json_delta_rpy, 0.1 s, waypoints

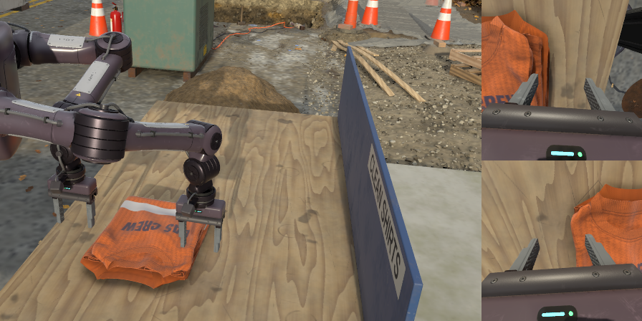R 552 -211 118, 0 0 -100, -91 41 0, 74. L 253 -55 118, 0 1 -100, -91 41 0, 74. Base. Camera 358 -1286 867, 23 87 -43, 97 -23 5

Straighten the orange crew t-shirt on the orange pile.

{"right": {"position": {"x": -10.1, "y": 4.2, "z": 18.9}, "rotation": {"roll": 0.3, "pitch": -0.2, "yaw": -0.4}, "grip": 0.74}, "left": {"position": {"x": 19.4, "y": 14.7, "z": 18.4}, "rotation": {"roll": -1.6, "pitch": -2.5, "yaw": -0.5}, "grip": 0.74}, "base": {"forward": 0.2, "left": 0.5, "turn_left": 0.0}}
